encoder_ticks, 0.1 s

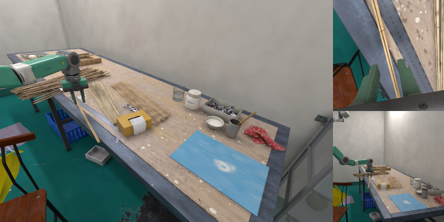R joints -2 33 -23 62 12 -93 -55, 544 143 66, 0 0 -100, 98 -22 0, 30. Torso joints 266. Base. Camera 271 -653 497, 68 50 -54, 63 -77 8
2028,2420,1786,2757,2185,990,1419,30,266,0,0,2048

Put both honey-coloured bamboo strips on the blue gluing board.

2023,2420,1787,2711,2189,1038,1408,21,266,0,0,2048
